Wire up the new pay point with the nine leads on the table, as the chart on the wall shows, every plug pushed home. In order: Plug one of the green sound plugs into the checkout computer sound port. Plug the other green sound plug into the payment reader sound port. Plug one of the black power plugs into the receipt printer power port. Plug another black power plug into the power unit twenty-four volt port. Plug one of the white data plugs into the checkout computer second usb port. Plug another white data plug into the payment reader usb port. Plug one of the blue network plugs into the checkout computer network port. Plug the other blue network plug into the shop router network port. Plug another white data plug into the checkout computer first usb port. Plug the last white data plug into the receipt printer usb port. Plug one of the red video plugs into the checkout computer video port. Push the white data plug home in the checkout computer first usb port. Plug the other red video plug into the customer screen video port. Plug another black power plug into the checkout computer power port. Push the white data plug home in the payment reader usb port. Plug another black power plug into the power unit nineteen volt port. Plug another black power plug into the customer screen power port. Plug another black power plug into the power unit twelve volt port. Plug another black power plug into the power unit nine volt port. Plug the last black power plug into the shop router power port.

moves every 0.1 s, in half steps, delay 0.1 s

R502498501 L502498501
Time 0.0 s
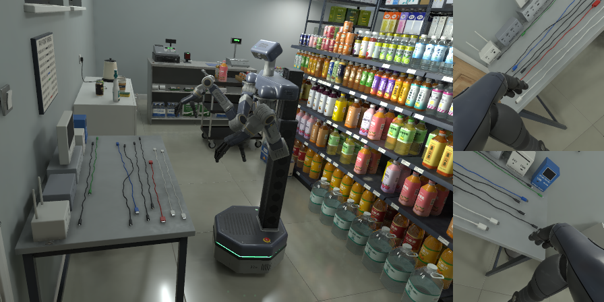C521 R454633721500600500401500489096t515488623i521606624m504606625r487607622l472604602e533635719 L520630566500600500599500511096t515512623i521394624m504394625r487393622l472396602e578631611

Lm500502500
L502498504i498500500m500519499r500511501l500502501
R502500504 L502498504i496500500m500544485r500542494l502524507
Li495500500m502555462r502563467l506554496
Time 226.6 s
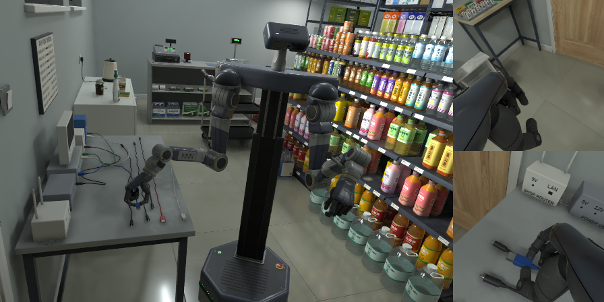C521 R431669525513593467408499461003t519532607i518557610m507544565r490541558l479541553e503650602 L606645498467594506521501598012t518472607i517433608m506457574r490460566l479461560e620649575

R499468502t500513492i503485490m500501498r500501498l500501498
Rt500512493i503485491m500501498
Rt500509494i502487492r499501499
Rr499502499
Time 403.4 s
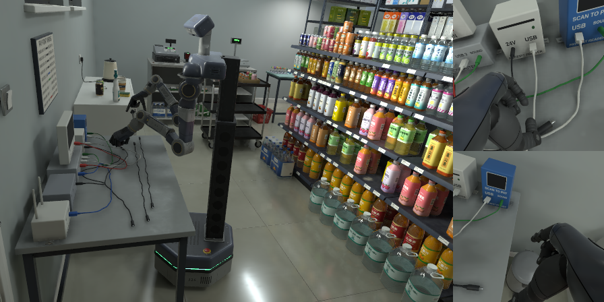C521 R370644755502594466400500494072t515488623i515606624m506544574r490540566l479540559e444648749 L365675681480593530584500554011t517472606i517434608m507456574r490460566l479461560e461650638

hold
hold
hold
L493508517500490500500t500499500
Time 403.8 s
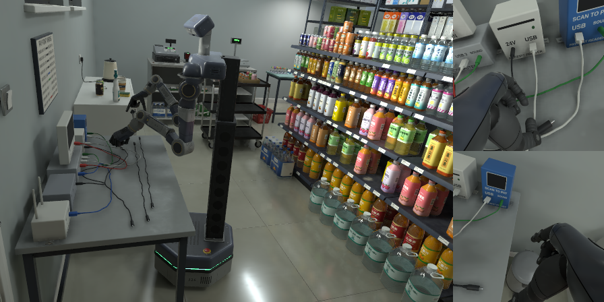C521 R370644755502594466400500494072t515488623i515606624m506544574r490540566l479540559e444648749 L365675681480593530584500554011t517472606i517434608m507456574r490460566l479461560e461650638

L483516537500482500500
L477520545500480500500
L478520541498482499500
L487524528500486500500
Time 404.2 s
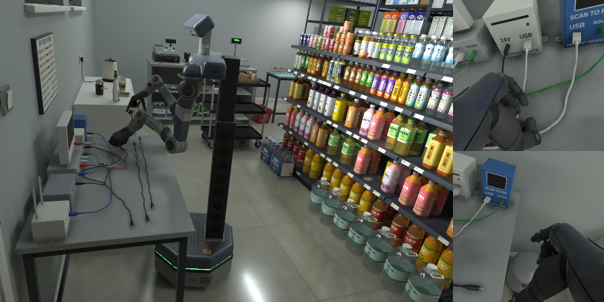C521 R370644755502594466400500494072t515488623i515606624m506544574r490540566l479540559e444648748 L360680690477593527576500566010t517471606i517434608m507456574r490460566l479461560e449648640

L495526514499492502500
L499526504
L502524501
L510516500
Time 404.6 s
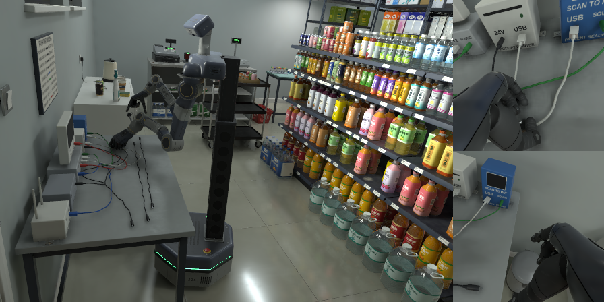C521 R370644755502594466400499494072t515488623i515606624m506544574r490540566l479540559e444648748 L359685692475593526573501568010t517471605i517434608m507456574r490460566l479461560e448648642

L517514500
L521512498500500497500t499502502
L525512493t498503503i500501501
L524512488t498504503
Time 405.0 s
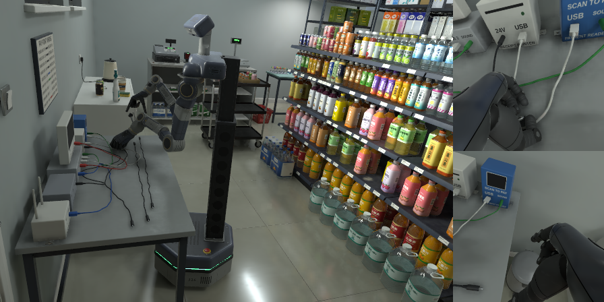C521 R370644755502594466400500494072t515488623i515606624m506544574r490540566l479540559e444648748 L362685692475593526573501568008t520468605i518435607m507456574r490460566l479461560e450648641

L524512483t497505503
L526512482t495506502r500500501
L526512482t494507502
L524512480t493507502i499498501
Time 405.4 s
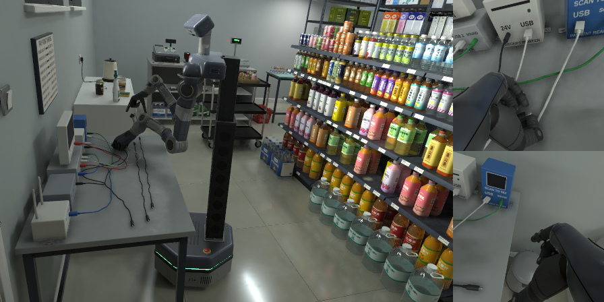C521 R370644756502594466400500494072t515488623i515606624m506544574r490540566l479540559e444648749 L365685689475593526573501568008t521469606i518436607m507456574r490460566l479461560e454649640

L524512480t492506503i499498502
L527512480m499500501
L526514482t491506502i499498502r500500499
L521514485
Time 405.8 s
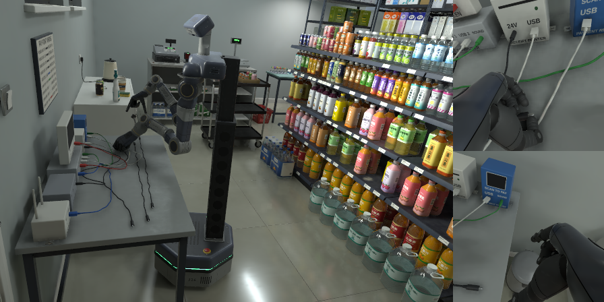C521 R370644756502594466400500494072t515488623i515606624m506544574r490540566l479540559e444648749 L367684686474593526573501568010t519471607i517435608m506456574r490460567l479461560e459650638

hold
Lt492505501m500501501
Lt497501500i500503499m501500500l500500499
L511516495500502497500t499496498i501507497m501500497r500500497l500500498
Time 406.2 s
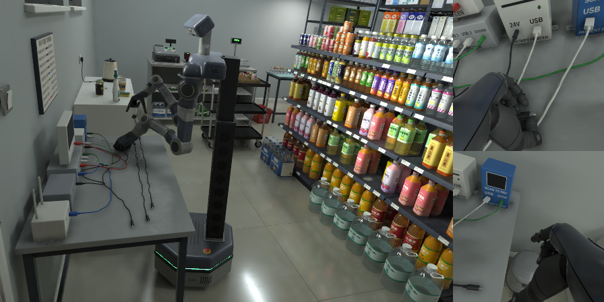C521 R370644756502594466400500494072t515488623i515606624m506544574r490540566l479540559e444648749 L368684685475593526573501568011t518472606i517435608m506457574r490460566l479461560e459650638

L513516492500514497500t500492496i502510495m500500497l501500497
L513514489498526499500t500492497i502508496m500500497r500500497
L511512488500530500500t499497500i501504500m500500497r500500497l501499497
L511510488500530500500t498503502i500499502m500500497r500500497
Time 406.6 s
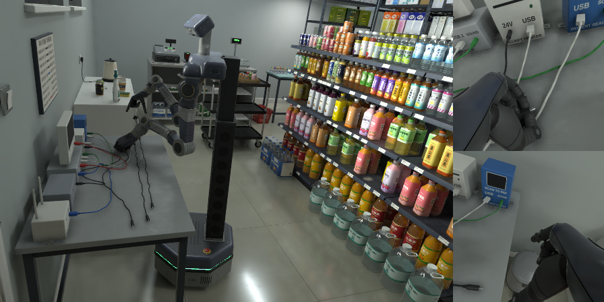C521 R370644755502594466400500494072t515488623i515606624m506544574r490540566l479540559e444648748 L369685685479593530583500556001t521465604i519443605m506456569r490460562l479460556e465650637

L511510488500530500500t497505503i499498503m500500497r500500497l500500498
L511510488501528498500t497502502i499499502m499500500r500499499
L510512490500518497500t497499501i500502501m500500502r500499501l500500501
L507512493498508499500t497494498i500506498m500500501r500499500l500499500
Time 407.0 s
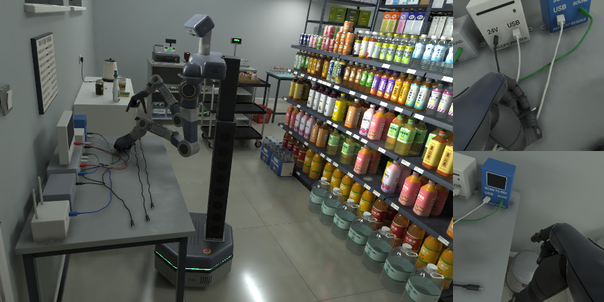C521 R370644756502594466400500494072t515488623i515606624m506544574r490540566l479540559e444648749 L370685684485593533592500540001t521465605i519442606m506456568r490459560l479460555e469650637

Lt497492497i501509497m501499498r499499498l500499498
L509510494t498492497m500500497
L509502494i502509497m500500497r500499497
L507492497i502510496m500500497l500499498
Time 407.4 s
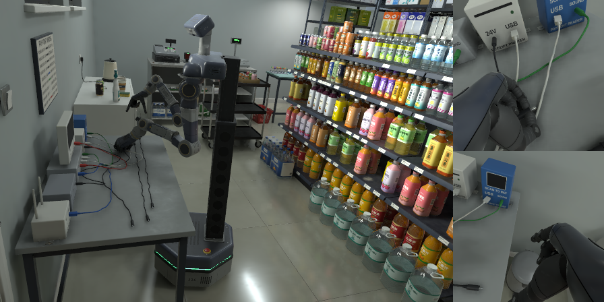C521 R370644755502594466400500494072t515488623i515606624m506544574r490540566l479540559e444648749 L370685683485593533592501539000t520464605i519443607m506456566r490458558l478459553e470650637

L501486508t499492496r500499498
L495482524t499492497i501509496m500499498r500499498
L491486533t499495498i500506497l500500499
L490494542t499496499i500505498
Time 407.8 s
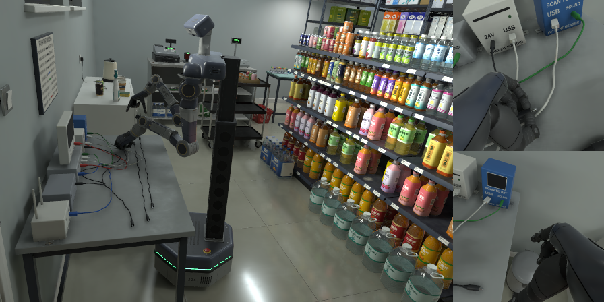C521 R370644755502594466400500494072t515488623i515606624m506544574r490540566l479540559e444648748 L369682688486593533592500539000t519465606i519444608m506455563r490457556l478458551e465650637

L489498546
L489500549
L491500547t500495498
L491500547
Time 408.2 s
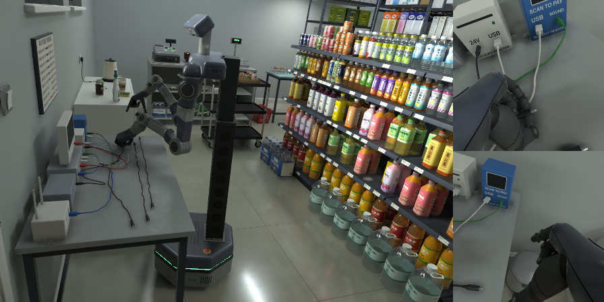C521 R370644755502594466400500494072t515488623i515606624m506544574r490540566l479540559e444648748 L366682698486593533592500539001t518465606i519444608m506455563r490457556l478458551e456649639

L490502545
L491504540
L495508528
L497512518
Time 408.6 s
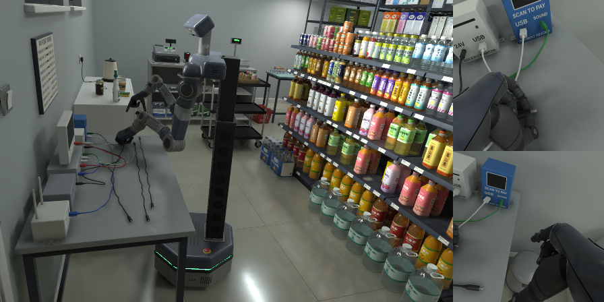C521 R370644755502594466400500494072t515488623i515606624m506544574r490540566l479540559e444648748 L364684707486593533592500539001t517465606i519443608m506455563r490457556l478458551e448648642

L499516512
L500516510e486496499
L503516507t501494497i501507497
Lt501493498i501508497
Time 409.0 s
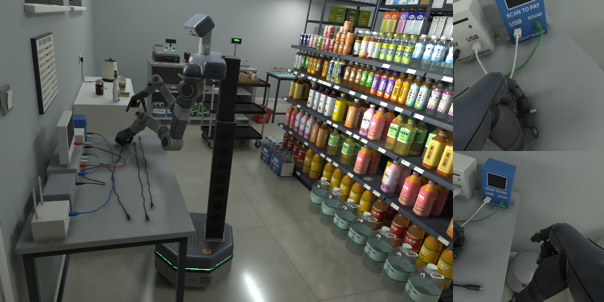C521 R370644755501594466400499494072t515488623i515606624m506544574r490540566l479540559e444648748 L363685709485593533592501539000t517465605i519444607m506455563r490457556l478458551e446647642

Lt501492497i501509496
Lt501491497i502509496
L503514502i502510496
L501512506t501494498i501505498m500501502r500501502l501501501
L500508507t500502502i499497500m500500506r500501503l501501503
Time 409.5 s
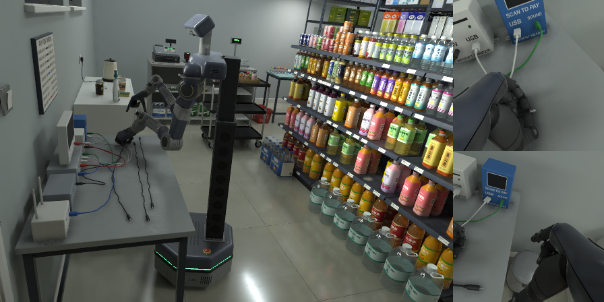C521 R370644755502594466400500494072t515488623i515606624m506544574r490540566l479540559e444648748 L363685709485593533592501539000t517465605i520444607m506455563r490457556l478458551e445647642

L501494506501498498500t500506502i498491501m500501510r500502508l501502507
L503480500t500508503i498490501m500501509r500502507l500501505
L508470486500500500500t500507501m500501504r500501506l500501502
L514472471t500502500m500500502r500501503l500500502
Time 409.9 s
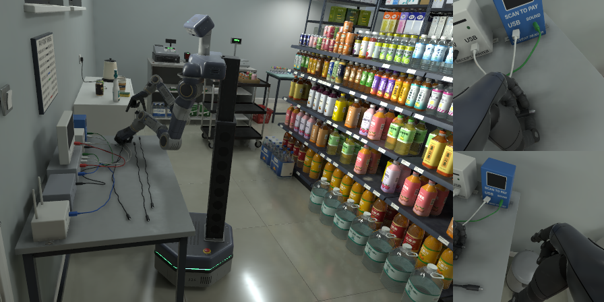C521 R370644756502594466400500494072t515488623i515606624m506544574r490540566l479540559e444648749 L363682710486593533592500539010t517471607i517435608m506457573r490459564l478460557e445647642

L517476463498500499500t500500499i500500499
L517480463i500501500
L509488477i500501500l500500501
L504496491
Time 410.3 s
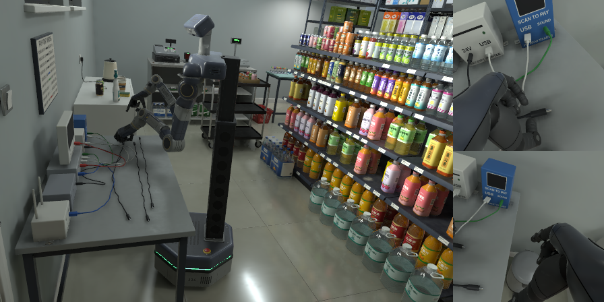C521 R370644755502594466400500494072t515488623i515606624m506544574r490540566l479540559e444648749 L366677703487594533592499539012t517472607i517434608m506457574r490460566l478460559e450649640

hold
hold
hold
hold
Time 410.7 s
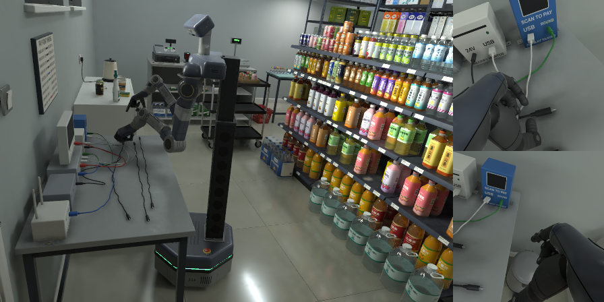C521 R370644755502594466400500494072t515488623i515606624m506544574r490540566l479540559e444648748 L366677702487594533592499539012t517472607i517434608m506457574r490460566l478461559e450649640

hold
hold
hold
hold
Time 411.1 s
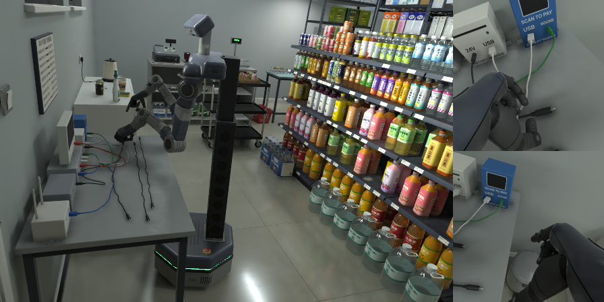C521 R370644755502594466400500494072t515488623i515606624m506544574r490540566l479540559e444648748 L366677702487594532592499539012t517472607i517434608m506457574r490460566l478461559e450649640

hold
L494512508502514501500
L487526515502526501500
L489532512502522501500
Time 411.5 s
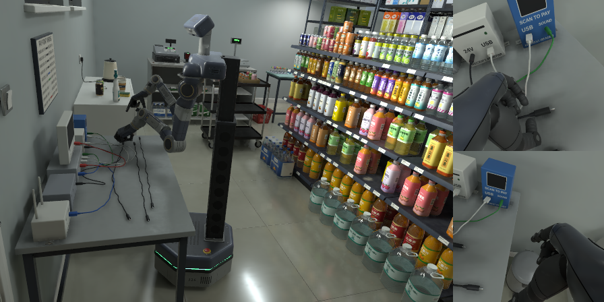C521 R370644755502594466400500494072t515488623i515606624m506544574r490540566l479540559e444648748 L365679704489593534594499533012t517472607i517434608m506457574r490460566l478461559e450649640

L495532506502512501500
L502528501
L503520500
L504516498
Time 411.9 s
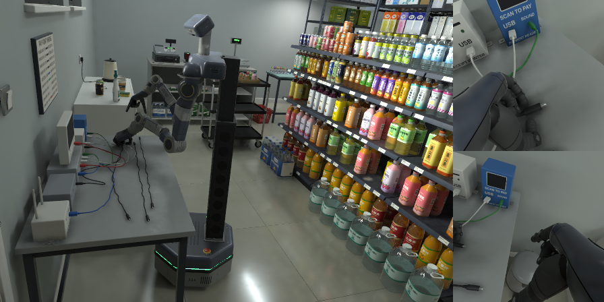C521 R370644755502594466400500494072t515488623i515606624m506544574r490540566l479540559e444648748 L363685705491593535597500525012t517472606i517434608m506457574r490460566l478461559e451649639

L504516498t500496501i501505501
hold
hold
L506516499t499497501i500505501
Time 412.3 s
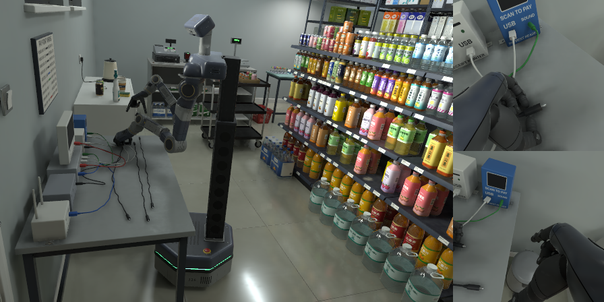C521 R370644755502594466400500494072t515488623i515606624m506544574r490540566l479540559e444648748 L363685705490593536597501525007t518470606i518438608m506457574r490460566l478461559e451649639

hold
Li500505500
Lt499497500i500505500
Lt499497501i500500501
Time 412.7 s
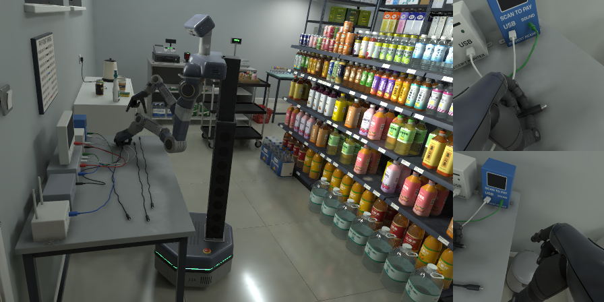C521 R370644755502594466400500494072t515488623i515606624m506544574r490540566l479540559e444648748 L363685705490593536597501525003t518468606i519443607m506457574r490460566l478461559e451649639

Lt500494498i501506497m500500499r500500499
Lt501486494i503513493m500500497r500500497l501500498
Lt502481489i504518488
Li504517489m500500497r500500497l501499497
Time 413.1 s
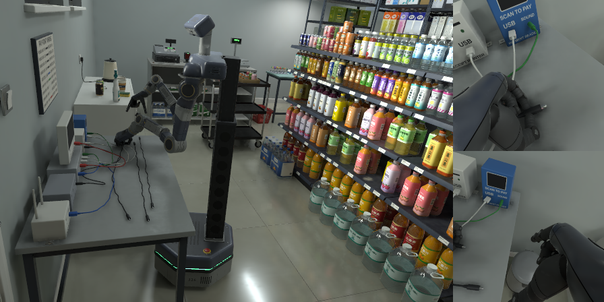C521 R370644755502594466400500494072t515488623i515606624m506544574r490540566l479540559e444648749 L363685705490593536597501525000t519466605i519445606m507456572r490460565l479460558e451649639

L506510499m500500497r500500497
L507502497t501482490m500500497r500500497l500500498
L506488499m500500497r500500497l500500498
L504470498
